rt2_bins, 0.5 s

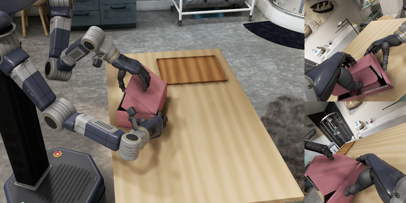R 555 -101 919, -53 76 -37, 82 58 0, 96, tips 15 -10 124, 21 104 125, 4 104 126, -13 104 122, -28 103 103. L 492 -46 996, 13 3 -99, -97 -19 -14, 62, tips 15 -8 124, 21 -86 126, 4 -86 125, -13 -86 121, -28 -88 110. Base. Camera 871 -1087 1783, -23 76 -61, 96 29 1

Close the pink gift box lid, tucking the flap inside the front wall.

0 128 128 128 128 128 128 34 128 128 128 128 125 128 128 128 128 128 128 128 128 128 128 127 128 124 129 124 133 130 128 128 128 128 128 128 128 128 128 128 128 128 128 128 128 128 128 128
